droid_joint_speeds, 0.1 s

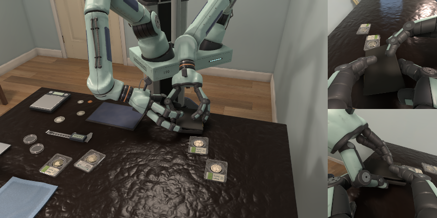R joints 39 36 -2 99 -101 -77 144, 604 -362 45, 45 79 -41, 88 -46 10, 89, tips 0 -59 177, 15 26 175, -15 79 177. L joints -36 65 17 88 83 -41 14, 628 -333 34, 65 -37 -67, -57 -82 -9, 67, tips 0 50 176, 15 -23 174, -15 -56 178. Torso joints 358. Camera 1291 -774 590, -74 39 -55, 47 88 -1

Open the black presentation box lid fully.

[0.00, 0.00, 0.00, 0.00, 0.00, 0.00, 0.00, 0.51, 0.000, 0.000, 0.000, 0.000, 0.000, 0.000, 0.000, 0.000, 0.000, 0.00, -0.01, 0.00, 0.01, -0.05, 0.01, 0.04, 0.66, 0.000, 0.000, 0.000, 0.000, 0.000, 0.000, 0.000, 0.000, 0.000, 0.000]
